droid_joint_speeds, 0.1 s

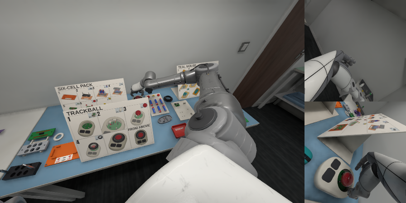R joints 42 78 -62 102 63 -29 -10, 667 -450 76, 26 -24 -93, 67 74 0, 41, tips 12 11 134, 16 90 136, 7 47 80, -11 43 71. L joints 48 11 2 141 -67 -108 84, 458 414 513, 91 42 -9, 42 -91 0, 104, tips 9 10 133, 25 -112 135, 6 -113 135, -11 -113 131. Torso joints 734. Base. Head -46 43. Camera 113 -61 637, 50 -52 -69, -72 -70 0

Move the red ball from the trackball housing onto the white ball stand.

[-0.08, -0.10, -0.01, -0.09, -0.12, 0.06, 0.03, 0.60, 0.000, 0.000, 0.000, 0.000, 0.000, 0.000, 0.000, 0.000, 0.000, 0.000, 0.000, 0.000, 0.00, 0.00, 0.00, 0.00, 0.00, 0.00, 0.00, 0.00, 0.000, 0.000, 0.000, 0.000, 0.000, 0.000, 0.000, 0.000, 0.000, 0.000, 0.000, 0.000, 0.000, 0.000, 0.000, 0.00, 0.00, 0.00]
